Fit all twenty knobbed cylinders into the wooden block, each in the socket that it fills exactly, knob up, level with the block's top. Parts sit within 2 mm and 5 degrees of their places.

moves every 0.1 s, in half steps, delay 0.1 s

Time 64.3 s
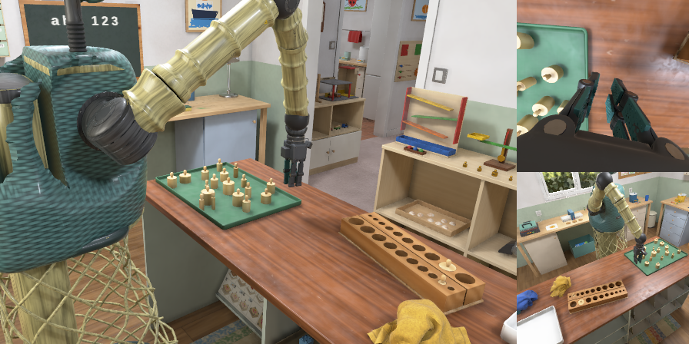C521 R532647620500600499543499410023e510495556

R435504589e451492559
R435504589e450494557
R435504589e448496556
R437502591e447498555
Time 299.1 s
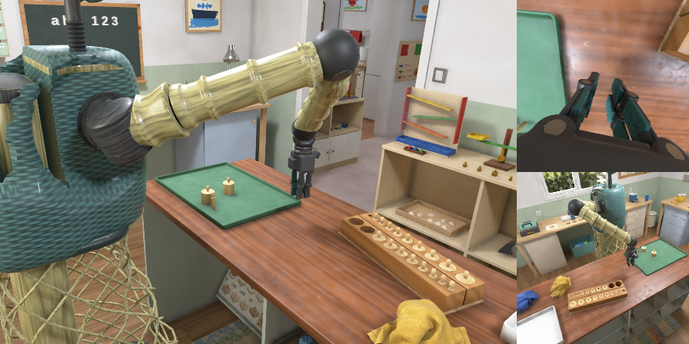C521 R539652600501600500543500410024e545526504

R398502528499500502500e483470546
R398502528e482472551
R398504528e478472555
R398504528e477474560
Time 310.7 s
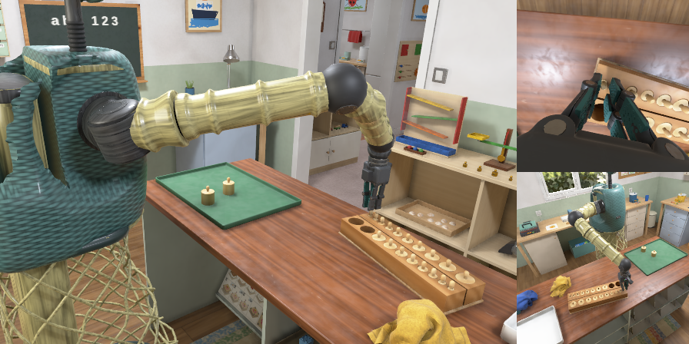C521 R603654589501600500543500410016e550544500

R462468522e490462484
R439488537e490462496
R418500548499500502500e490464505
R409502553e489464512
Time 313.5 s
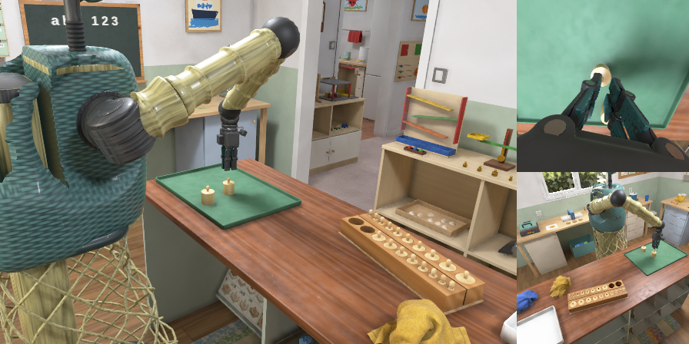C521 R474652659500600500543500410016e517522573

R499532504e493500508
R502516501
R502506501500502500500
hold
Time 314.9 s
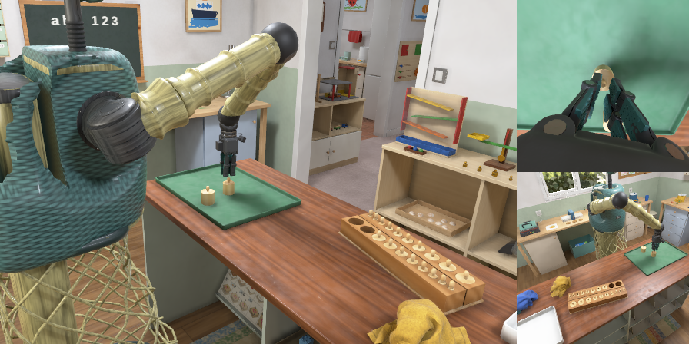C521 R473657659500600500542500409016e517526576

R505526504
R503530503
R502528501e499504504
R500522503e499500502
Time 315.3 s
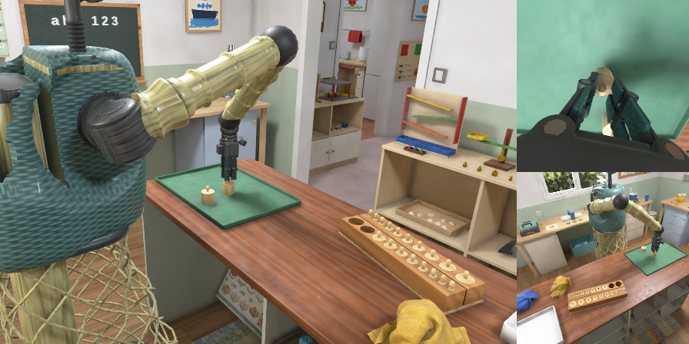C521 R474662659500600500542500409024e517530578

Re494490500
hold
hold
hold
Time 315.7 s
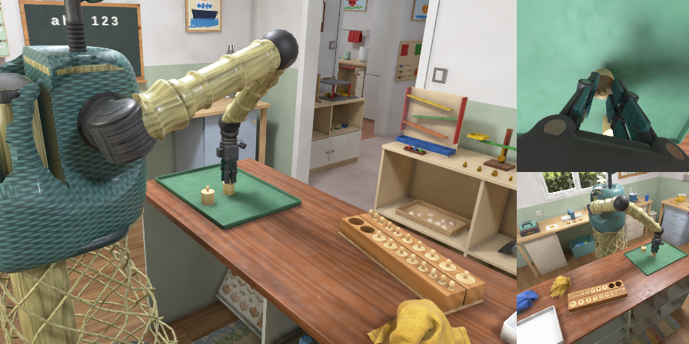C521 R474664659500600500542500409024e517531578

R502504501500500500476
hold
hold
hold
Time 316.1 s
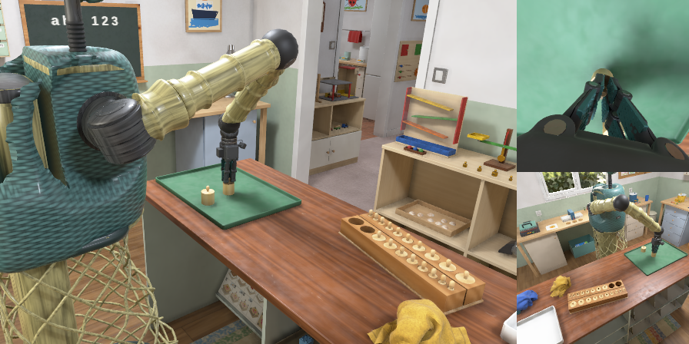C521 R474664659500600500542500409007e517531578

R502500501
R503486503
R507470498
R522450484
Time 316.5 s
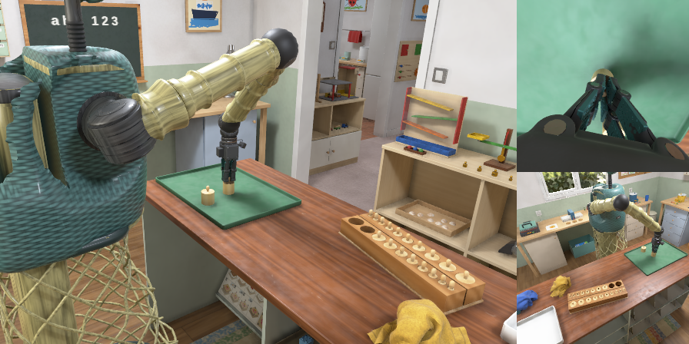C521 R474662659500600500542500409005e517528577

R539438470e521444439
R561442455e534448418
R577458442e538458411
R585472439e538466408
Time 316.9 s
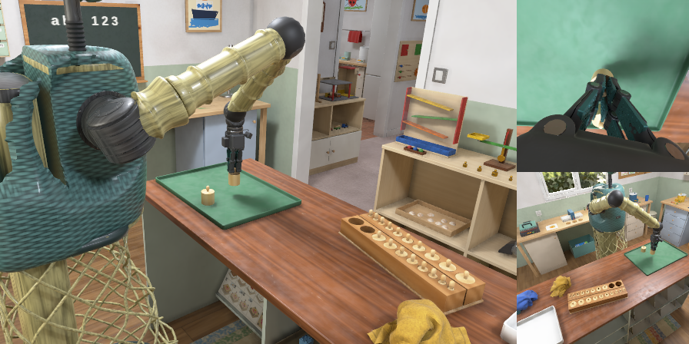C521 R484649651500600501542501409005e524520561

R587480437e535470408
R586486435e533476407
R586492435e529480409
R589496434e526484409
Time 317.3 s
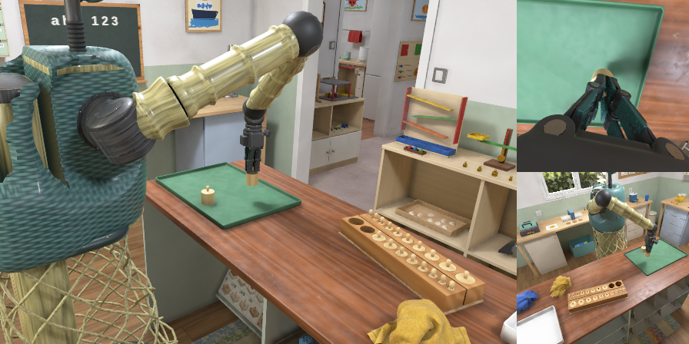C521 R500644638500600500543501409005e531518547

R586500435e526488409
R586502435e522492411
R588502436e520496411
R589504434
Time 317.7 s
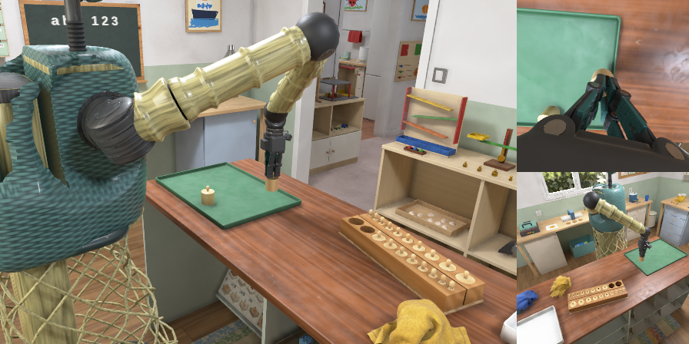C521 R522643621500600500543500409005e539519523

R589502434
R586502435e511500411
R585502436e511506409
R586504435499500502500e507506413
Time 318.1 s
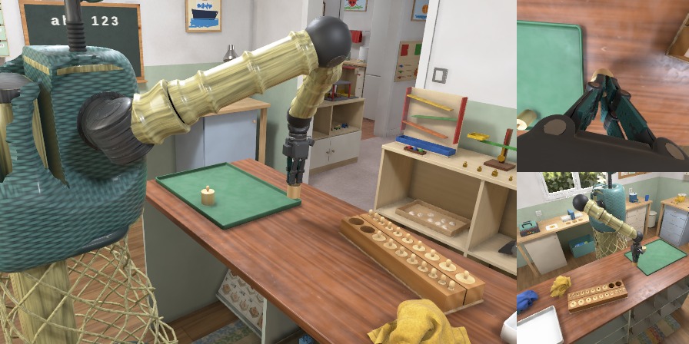C521 R541643606500600500543500409005e543522505

R589504434e503504415
R589504434e500506418
R588504436e499508422
R588504436e496506425
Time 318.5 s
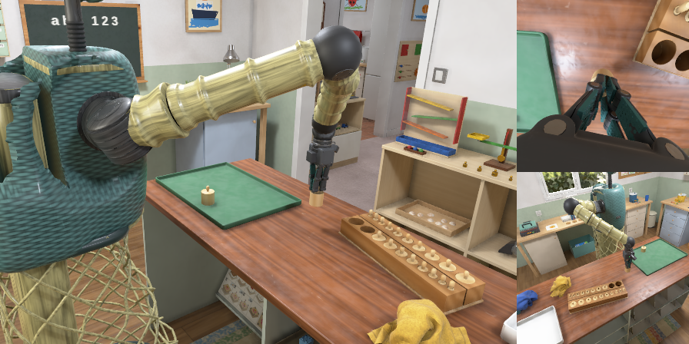C521 R561644590499600500542501409005e545526490

R588504436e495508427
R588504436e495512429
R585504436e494512437
R580506442e493510444
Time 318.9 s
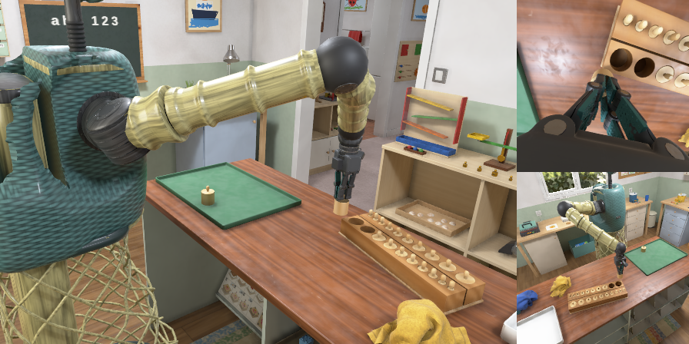C521 R580644576499600500542501409005e545531478

R570508450e492508451
R554510462e495506461
R539516473
R522522487
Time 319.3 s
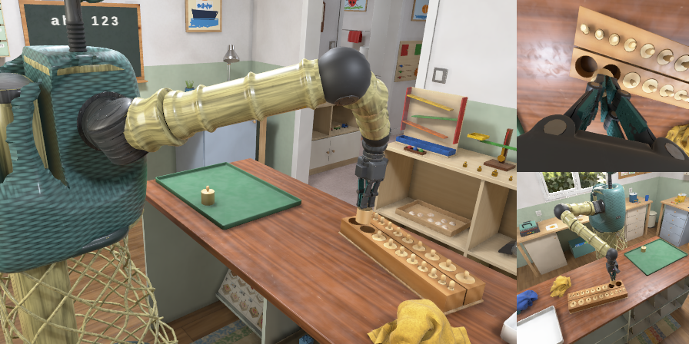C521 R594645565499600500542500409005e545534473

R507524498
R502516504
R500506503
hold
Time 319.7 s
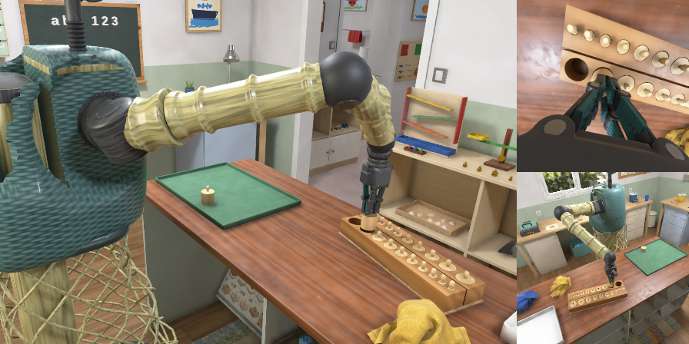C521 R595649564499600500542500409005e546535473

hold
hold
hold
R502506501
R502508501
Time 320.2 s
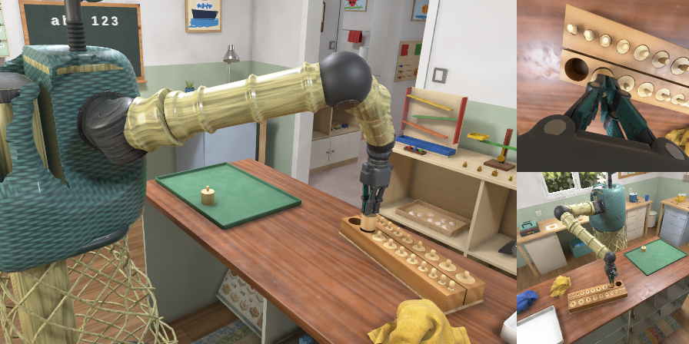C521 R595649563499600500542500409005e546536473

R502510501
R500510503
R502510504
R503508503
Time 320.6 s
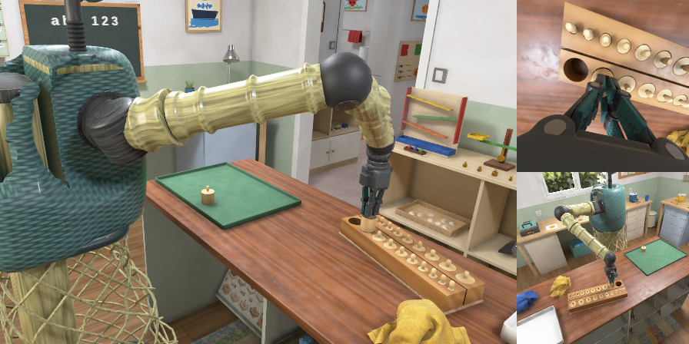C521 R595651563499600500542500409005e546536474

R502510501
R502512501
R500514503502500501500
R500514503
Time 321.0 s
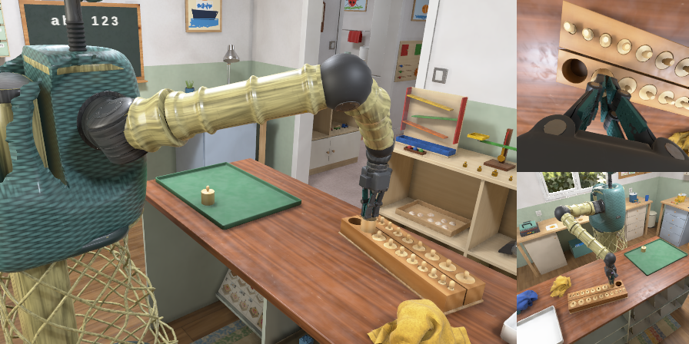C521 R595653563500600500542500409005e546537474

R502514501
R503514503
R503514503
R502514501
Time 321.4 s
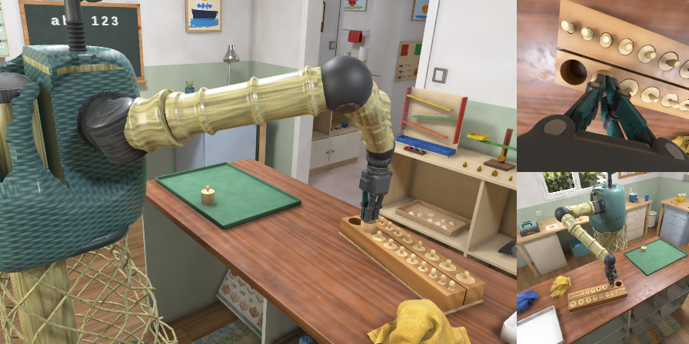C521 R596655563499600500542501409005e547538475

R500514503
R500512503
R503512503
R503514503
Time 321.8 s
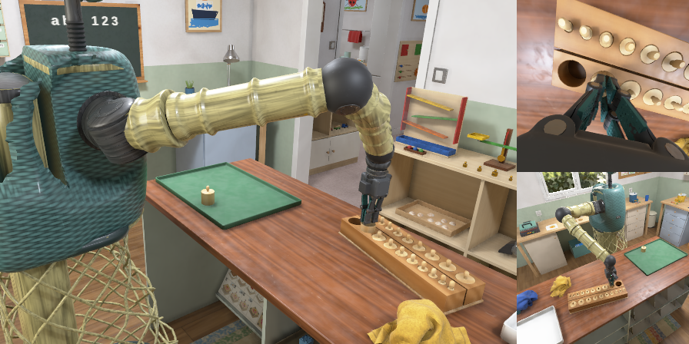C521 R596657563499600500542501409005e547539476

R502514501
R500514503
R500514503
R502514501
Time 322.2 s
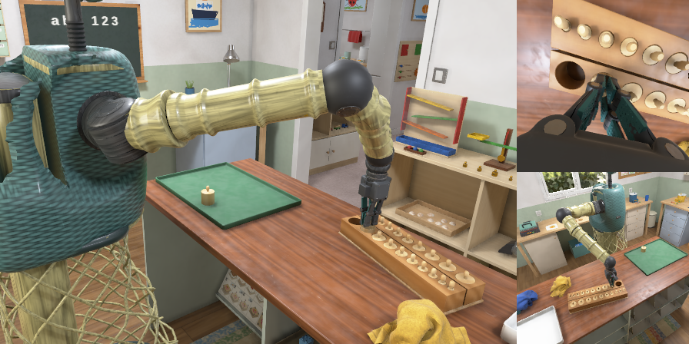C521 R596660563499600500542501409005e548540477

R502514501
R502514501
R503512503
hold
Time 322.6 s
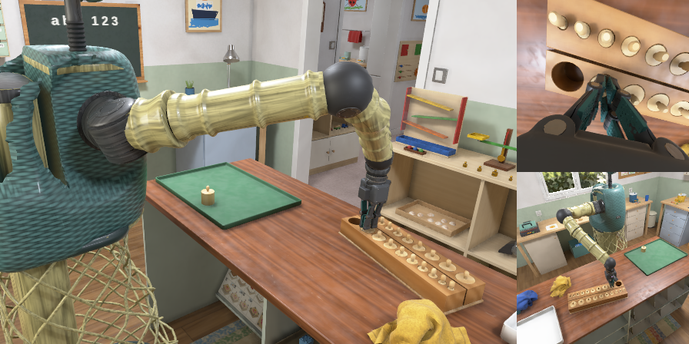C521 R596662563499600500542501409005e548541478

R500504503
hold
hold
R503504503499498502518
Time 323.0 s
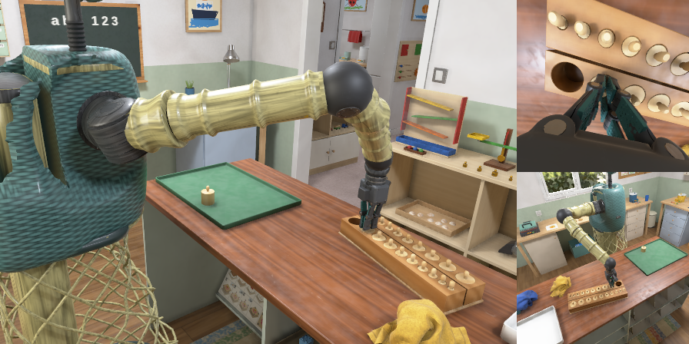C521 R595662563499600500542501409005e548541478

hold
R502504501500500500500
hold
hold
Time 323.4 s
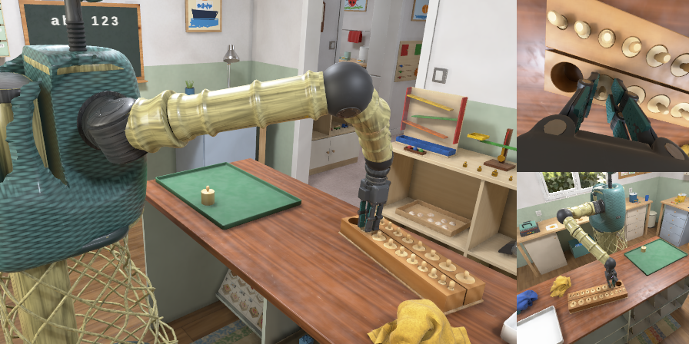C521 R596663563499600500543500410024e548541478

hold
R502488504
R499472504
R482464511
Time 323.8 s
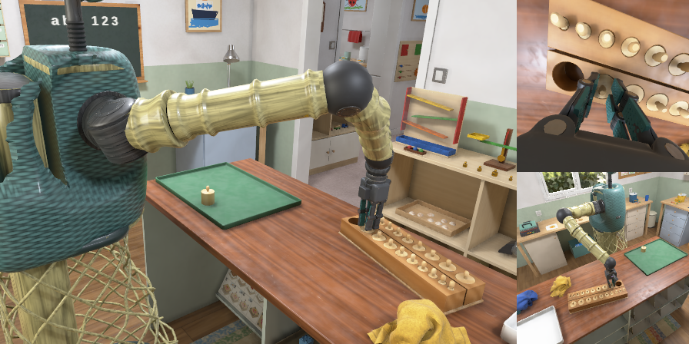C521 R595659564499600500543501410024e547539477

R463468521e487472475
R441474534
R419484544
R407490549e488458508
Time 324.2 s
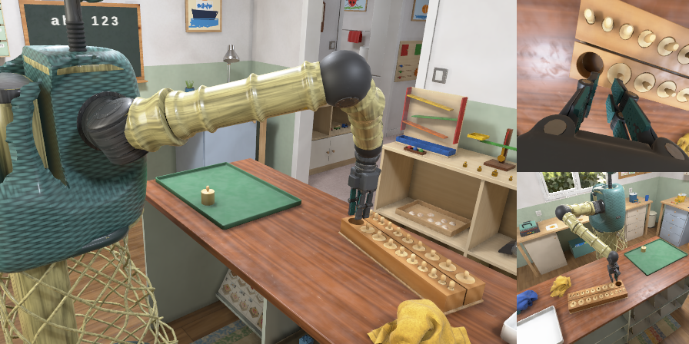C521 R585653569499600500543501410024e546535476

R404496549e491468511
R406500550e491468519
R406502550e492468527
R406502550e491468532
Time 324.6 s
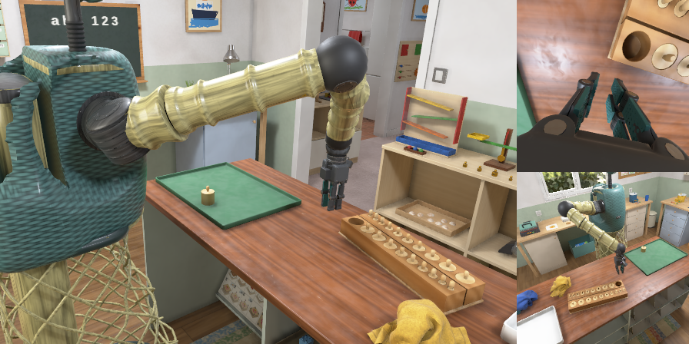C521 R564652580500600500543500410024e545529483

R404502552e490466539
R403502550e490468545
R404502552e489470549
R406504550e488472553
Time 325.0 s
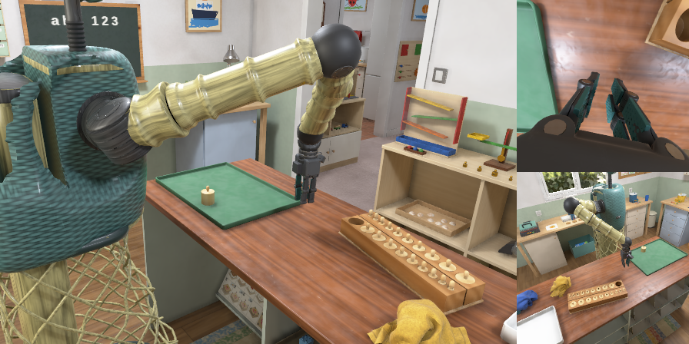C521 R539652592499600500543500410024e543522499

R406504550500500500500e486472559
R406502550e483472562
R404504549e480472568
R406504550e478474571
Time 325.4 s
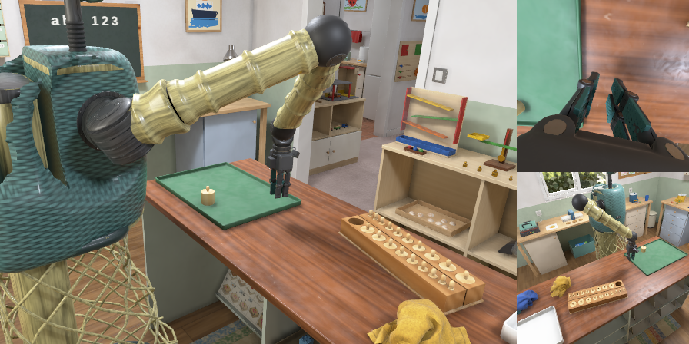C521 R518652603500600500543500410024e540518515

R406504550e475476574
R406504550e471478576
R406502550e467478577
R406504550e463478579
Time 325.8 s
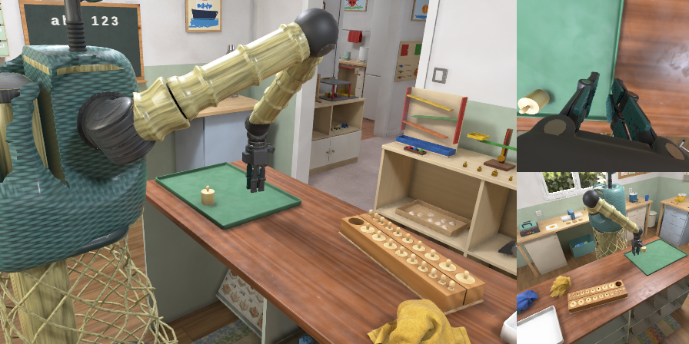C521 R496652614500600500543500410024e535515534

R406504550e460482582
R406506550e457486582
R406508550e453488584
R411510547e450488578
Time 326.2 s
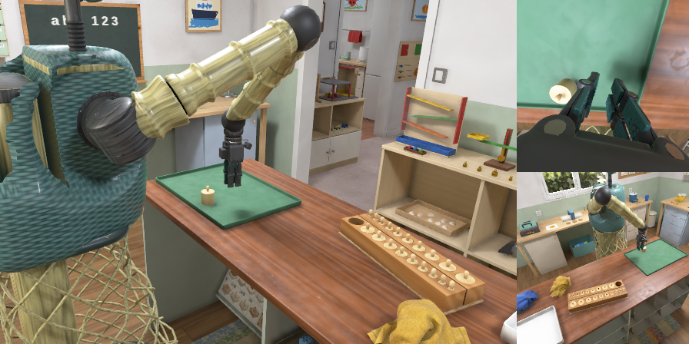C521 R477652623500600500543500410024e528514549

R416510544500500500500e451492574
R429512539e459498562
R445516532
R464516519
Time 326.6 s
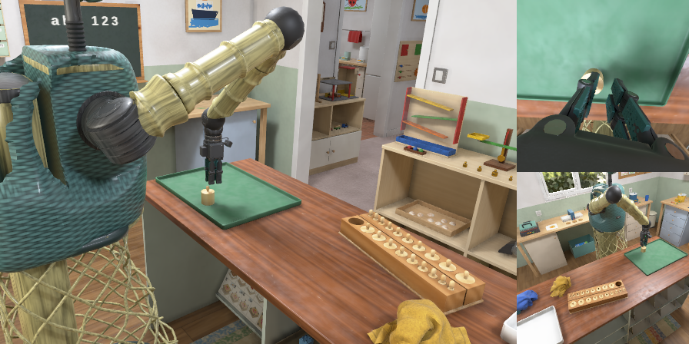C521 R458655633500600500543500410024e517516568

R479516511
hold
hold
hold
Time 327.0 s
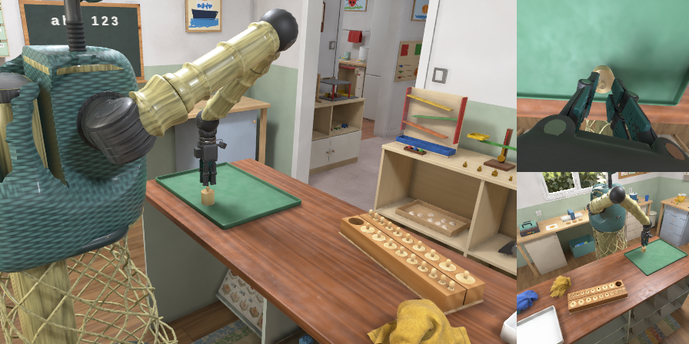C521 R455656634500600500543500410024e515517571

hold
R500510503
R499518504
R500526503
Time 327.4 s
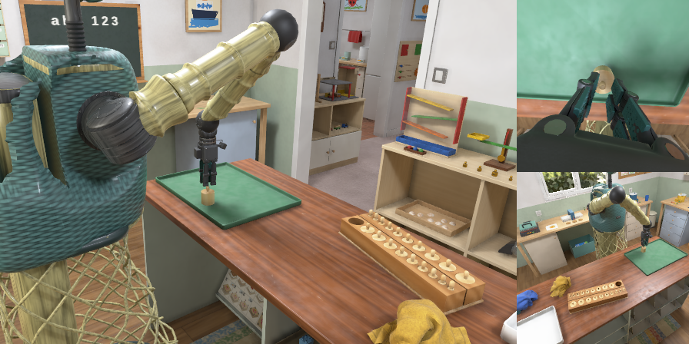C521 R455658634500600500543500410024e515518572

R502532501e494508513
R500528503
R502520504
R502512501
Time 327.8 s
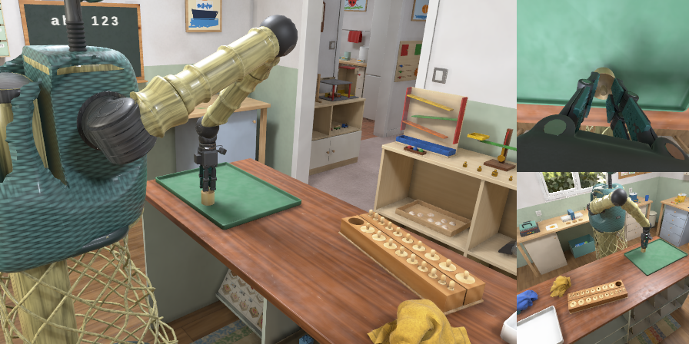C521 R455663634500600500543500410024e515521575

hold
hold
hold
R502502501500500500476
hold
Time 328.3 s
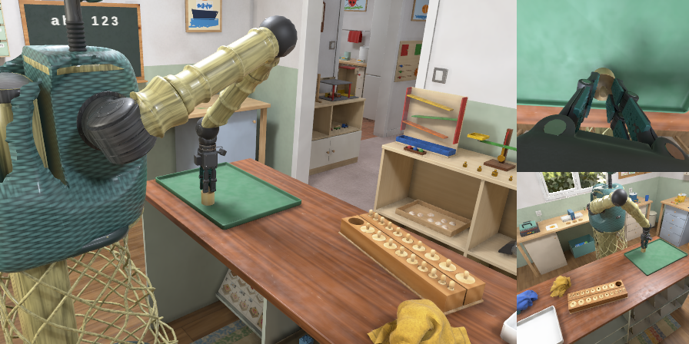C521 R455664634500600500543500410023e515521575

hold
hold
R503496503
R503480503
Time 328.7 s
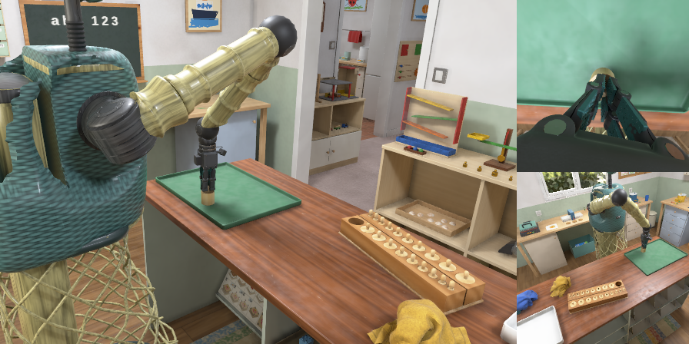C521 R455664634500600500543500410006e515521575

R513462498e502464470
R530444489e515454447
R552440479e523452428
R573448471e532458414
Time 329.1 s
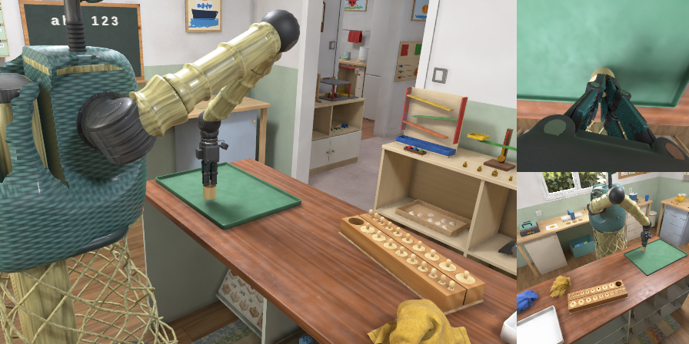C521 R460653632500600501543501410005e519514564

R587462464e536466407
R593474464e535476408
R595482464e534484410
R597488462e529488412
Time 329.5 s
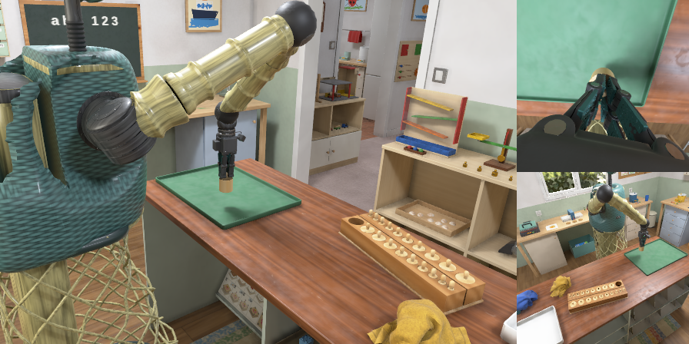C521 R479645624499600501543501410005e529512544

R597494462e527490415
R597498462e524494415
R598500461e523498416
R597500462e520500416
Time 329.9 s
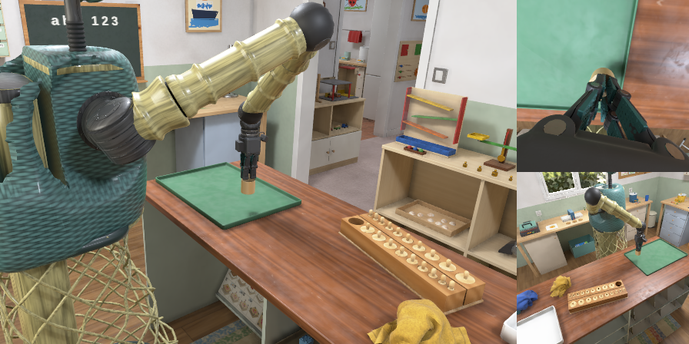C521 R500643615499600500543501410005e536514525

R598502461e517502419
R597502462e513504421
R597502462e510504424
R597504462e509506426
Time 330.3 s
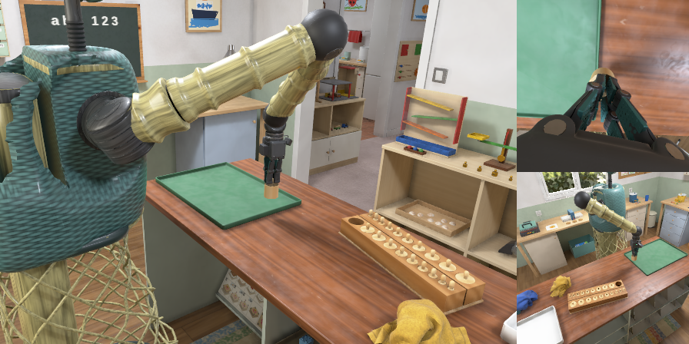C521 R521643606499600500543501410005e541518509

R597504462e507506429
R600504462e505508433
R600502462500500500500e504508435
R597502462e503510439
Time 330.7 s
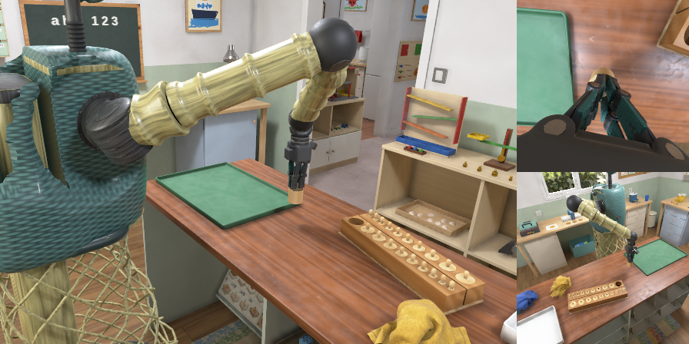C521 R543643597499600500543501410005e543522496

R597504462e502512440
R598504461e501512445
R597504462e500512452
R595504464e500512455
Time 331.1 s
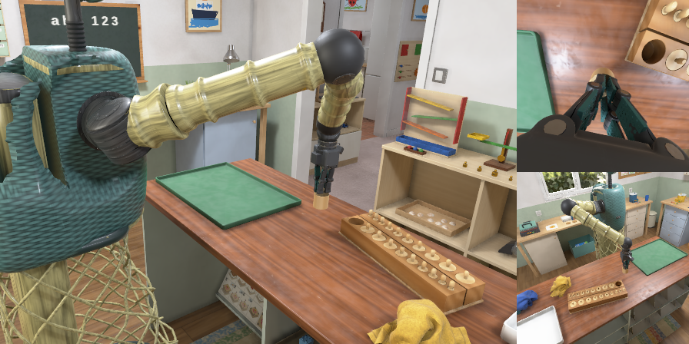C521 R565643587499600501543501410005e545527487

R588506466e500512460
R580506469e499510467
R566510476e500508473
R550514482
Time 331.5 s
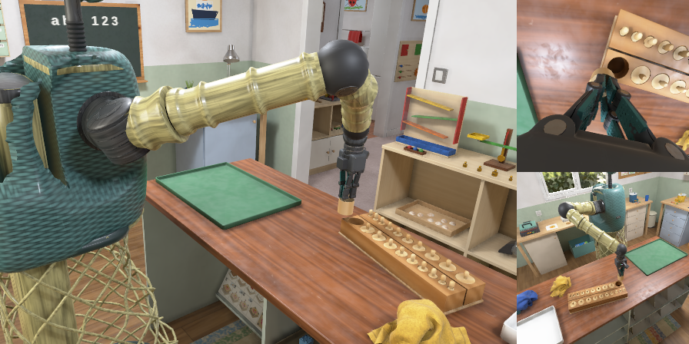C521 R583644579499600500543501410005e546532482

R532518491
R513522498
R503520503
hold
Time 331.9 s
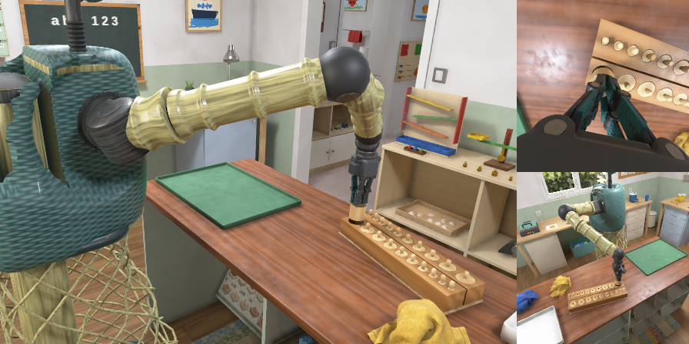C521 R589647577500600500543501410005e547534483

R500504503
hold
hold
hold
R500506503
